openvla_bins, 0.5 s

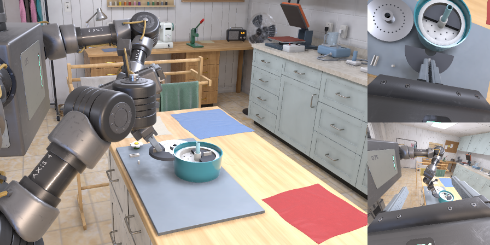R -120 -93 829, -19 -29 94, 92 -38 6, 110. L -96 89 1380, 45 72 53, 44 33 -83, 5. Base. Camera 713, 2 -93 -36

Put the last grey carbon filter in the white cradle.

128 128 128 128 128 128 255 197 104 140 127 142 134 0 128 128 128
